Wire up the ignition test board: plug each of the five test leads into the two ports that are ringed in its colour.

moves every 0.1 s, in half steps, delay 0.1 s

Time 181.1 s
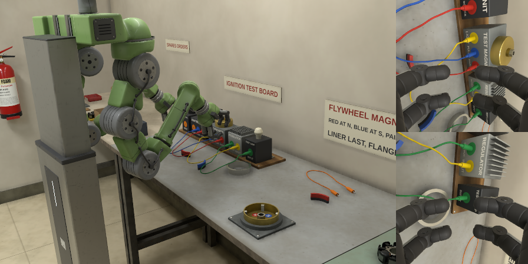C518 R517625644547573549556432548025t518479631i518520631m482520631r482479630e446628570 L475626698560573532569432525026t519521631i518479630m482479630r482521631e381623648

B519440490
B520437489
B521435488
B522433488
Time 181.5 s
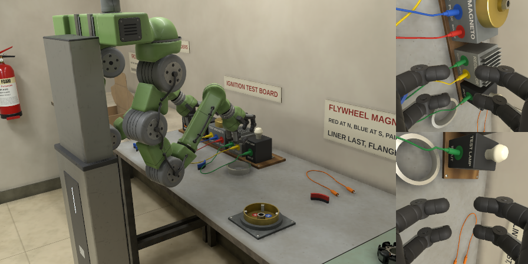C518 R543626623548573548558432546025t518479631i518520631m482520631r482479630e467628554 L503626678561573530570432523026t519521631i518479630m482479630r482521631e404623633

B522433488
B521435489
B520437489
B519441490
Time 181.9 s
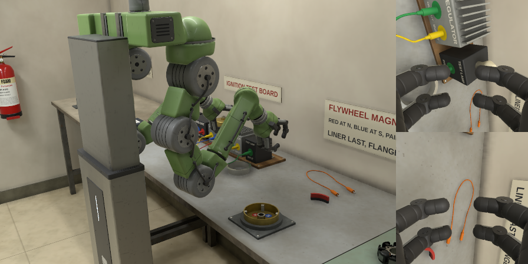C518 R569626601550574546559432544025t518479631i518520631m482520631r482479630e490628534 L531626657562573528571432520026t519521631i518479630m482479630r482521631e430623615

B517446491
B515452492
B514459493
B511467494
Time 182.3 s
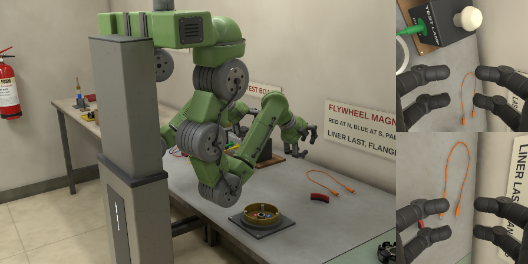C518 R586626584551573545560432542025t518479631i518520631m482520631r482479630e508628517 L550626641563573526571432519026t519521631i518479630m482479630r482521631e451623600

B508474495
B505483497
hold
hold
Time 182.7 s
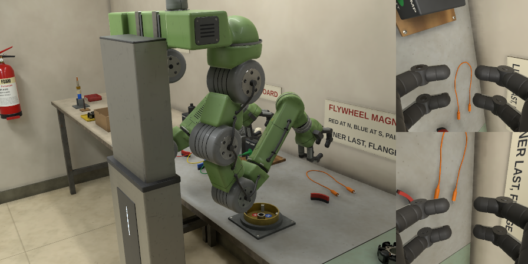C518 R596626574551573544561432541025t518479631i518520631m482520631r482479630e517628509 L561626632563573525571432518026t519521631i518479630m482479630r482521631e461623592

hold
hold
hold
hold
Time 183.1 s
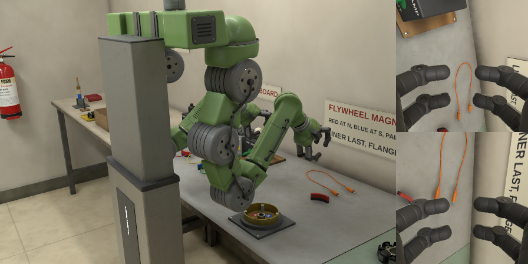C518 R595625575552573544561432542025t518479631i518520631m482520631r482479630e517628509 L559626633563573525571432518026t519521631i518479630m482479630r482521631e461623593

R511502483500504500500i500501500m500501500 L510498488498500502500
R520504467498508500500 L516498480497500503500
R537508443494514501500 L533498464493502506500
R553510421492522500500 L548500447490502510500
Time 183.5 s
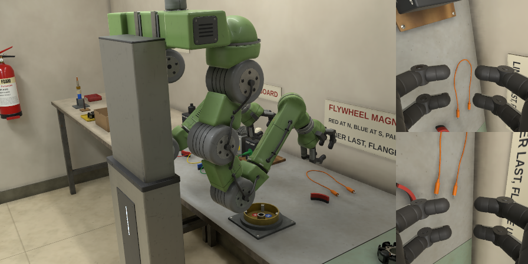C518 R599626570553574541563433540025t518480631i518521631m482521631r482479630e517628509 L563626629562575524572434519026t519521631i518479630m482479630r482521631e463623594

R562512407492526500500 L565504431488502513500
R565514402492526500500 L575510421487504515500
R567516400491528498500 L580526416485504515500
R563514403491526496500 L578544416483504516500
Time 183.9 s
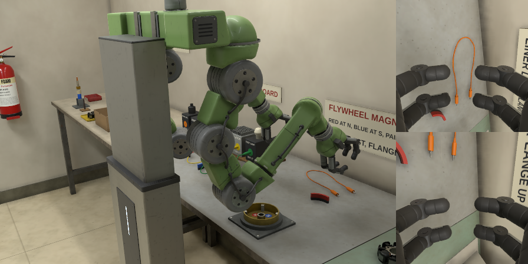C518 R613629550559576527569435532025t518480631i518521631m482521631r482479630e518628510 L577628614554582516579443523026t519521631i518479630m482479630r482521631e478621597

R550510420493522497500 L577558418483504516500
R537508441495518497500 L577564418484504514500
R520504467 L575566421484504514500
R507500486498504498500 L570566426484504514500
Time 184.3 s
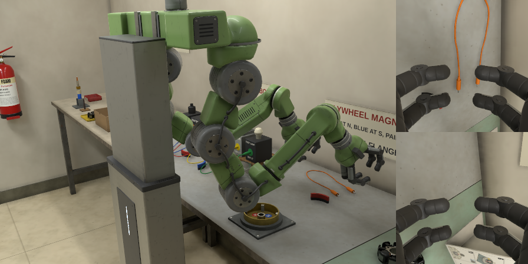C518 R623632534563576515572435524025t518480631i518521631m482521631r482479630e521629512 L594641596544590505586456527026t519521631i518479630m482479630r482521631e495619595

L555564439488502509500
L538560457491502506500
L520546477
L509528492496500499500
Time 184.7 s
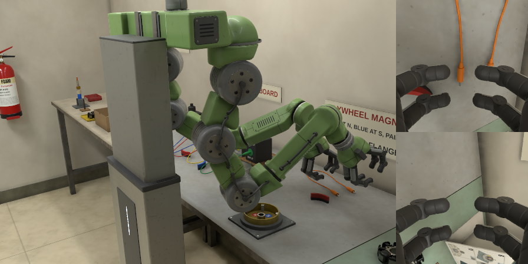C518 R624632533564576514572435524025t518480631i518521631m482521631r482479630e522629512 L604653584537593498589465528026t519521631i518479630m482479630r482521631e507617592

L500512500
hold
hold
hold
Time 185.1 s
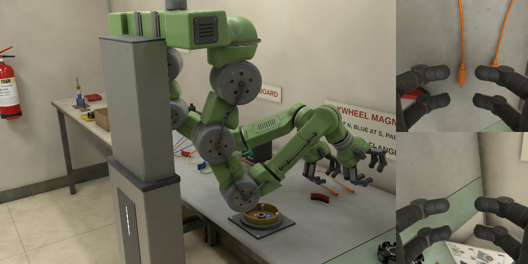C518 R623632533564576514572435524025t518480631i518521631m482521631r482479630e522629512 L605657583537593497589465529026t519521631i518479630m482479630r482521631e508618592

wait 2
R496498501 L497498503
R495498503
L497498503
R496498501
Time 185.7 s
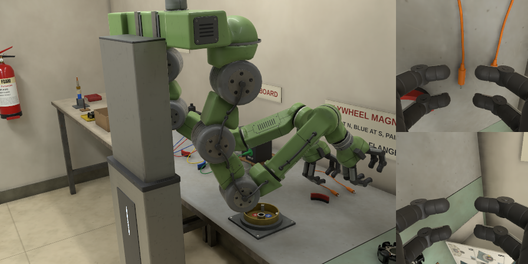C518 R623632534564576514572435524025t518480631i518521631m482521631r482479630e522629512 L605657583537593497589465529026t519521631i518479630m482479630r482521631e507618592

hold
hold
L502504500502500508500
L508510500502500518500
L514520499502502530500
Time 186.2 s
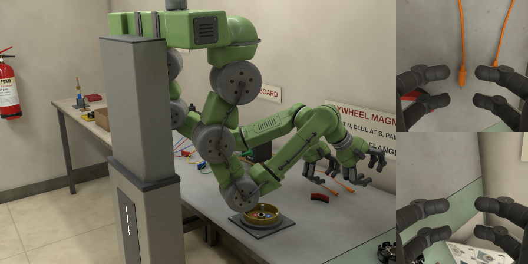C518 R623632534564576514572435524025t518480631i518521631m482521631r482479630e522629512 L605657584535594497590467529026t519521631i518479630m482479630r482521631e509617592

L518528500504502538500
L518532500504500538500
L514530499503500534500
L506530499503500522500
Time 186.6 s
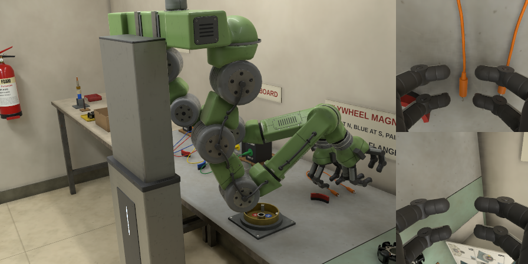C518 R623632534564576514572435524025t518480631i518521631m482521631r482479630e522629512 L609663584511599499596490528026t519521631i518479630m482479630r482521631e525607591

L502528500500500510500
L498522500
L498512502
L496506501
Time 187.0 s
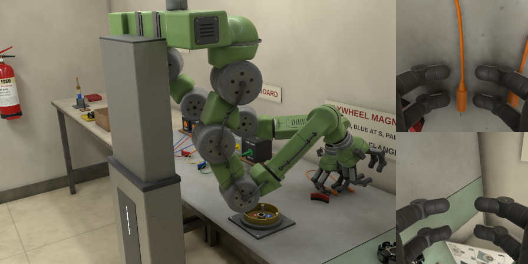C518 R623632534564576514572435524025t518480631i518521631m482521631r482479630e521629512 L610669583499600500596501527026t519521631i518479630m482479630r482521631e533601590

hold
Li500499500
L498502500
hold
Lt500498500i500503500m500502500r500498500
Lt500495500i500504500m500504500r500496500
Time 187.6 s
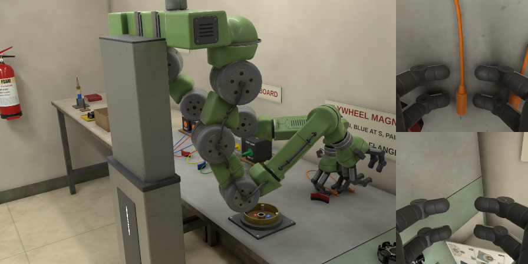C518 R623632534564576514572435524025t518480631i518521631m482521631r482479630e521629512 L610670583500600500596500528026t519520630i518479630m482479630r482521630e533601590

Li500504500r500495500
Li500504501m500504501
Lt500498501i500504501m500504501r500496501
Lt500498501i500504501m500504501r500496501
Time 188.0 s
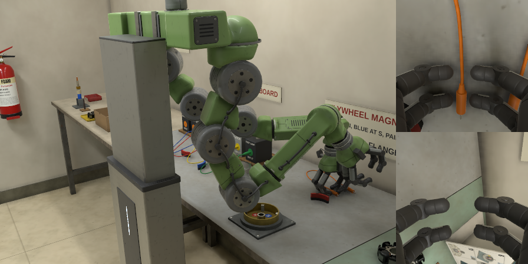C518 R623632534564576514572435524025t518480631i518521631m482521631r482479630e521629512 L610670583500600500596500528018t519516630i518483630m482482630r482517630e533601590

Lt500497500i500505500m500505500r500495500
Lt500497500i500505500m500505500r500495500
Lt500496500i500505500m500502500r500499500
Li500505500m500499500
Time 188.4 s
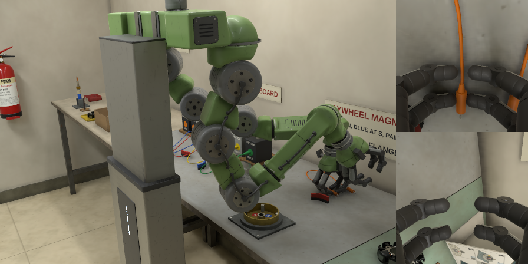C518 R623632534564576514572435524025t518480631i518521631m482521631r482479630e521629512 L610670583500600500596500528009t519513631i518489631m482487631r482512631e533601590

Lt500496500i500505500
Lt500496500i500505500
Lt500496500i500505500
Lt500496500i500505500
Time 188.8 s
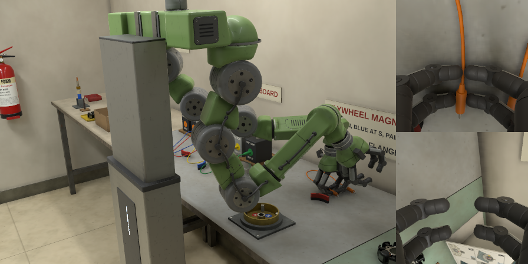C518 R623632534564576514572435524025t518480631i518521631m482521631r482479630e521629512 L610670583500600500596500528000t519509631i518493631m482486631r482512631e533601590

Lt500500499i500501499m500501499
Lt500490492i500517488m500517490r500483490
Lt500480483i500529473m500530477r500470476
Lt500475476i500535462m500535466r500465464
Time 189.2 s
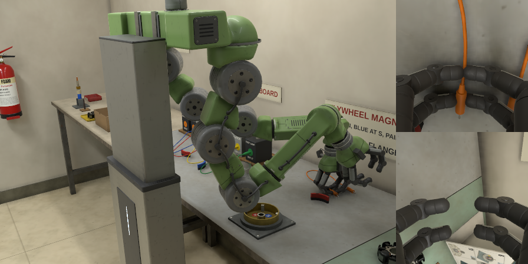C518 R623632534564576514572435524025t518480631i518521631m482521631r482479630e521629512 L610670583500600500596500528000t519507630i518496629m482488629r482510630e533601590

L496498501t499476478i500533465m500534468r500465466
L498492500t500478480i500533466m500534469r500465468
L498484500t501478481m500534470
L498466500
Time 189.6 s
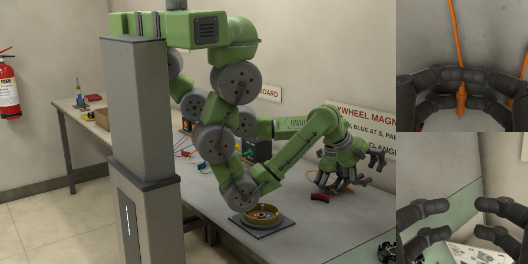C518 R623632534564576514572435524025t518480631i518521631m482521631r482479630e521629512 L610670583500600500596500528000t517505628i518497628m482489628r482510628e533601590

R498500502 L495450503
R497504515500500502500 L488438513501500494500i500534465
R496512531501500506500 L479436527501500485500
R494526559501498512500 L464448551499500474500
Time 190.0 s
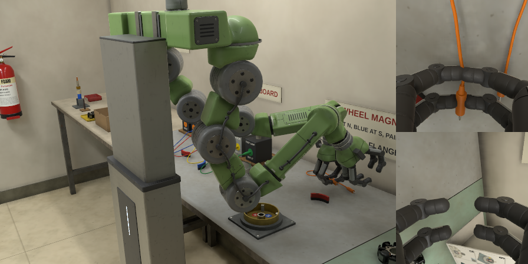C518 R623633536563577514573436523025t518480631i518521631m482521631r482479630e522629512 L609659585504600500596496527000t518505628i518496629m482489628r482510628e531601591

R495538583502498518500 L451462570498500464500
R495546601505496522500 L444472581497500458500
R496548607505496523500 L442478582497500456500
R496550607503496524500 L445482577499500457500
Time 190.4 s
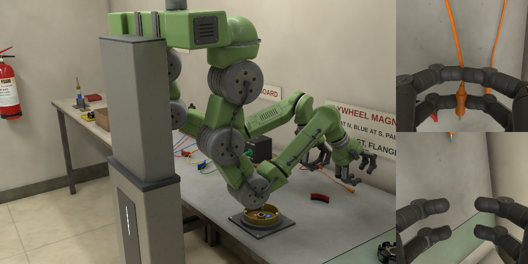C518 R622642554552584517581446524025t518480631i518521631m482521631r482479630e529628515 L600651600531595498592471528000t518505628i518496629m482489628r482509628e510613597

R494550608505496523500 L451482570500500461500
R495548601505496522500 L466486550500500473500
R497544591504496520500 L480492529499500484500
R498532568505498515500 L490498512
